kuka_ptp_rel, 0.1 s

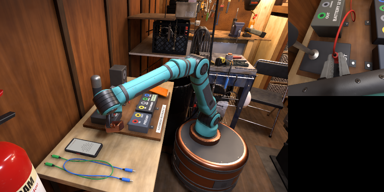R joints -74 28 71 -39 105 -61, 407 720 89, 48 -52 -71, -73 -68 0, 13. Camera -137 1185 596, 51 -70 -51, -80 -60 2

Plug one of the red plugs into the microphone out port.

PTP_REL {A1 -0.05, A2 -0.03, A3 0.07, A4 -0.09, A5 -0.06, A6 0.23}
GRIP(31.2)
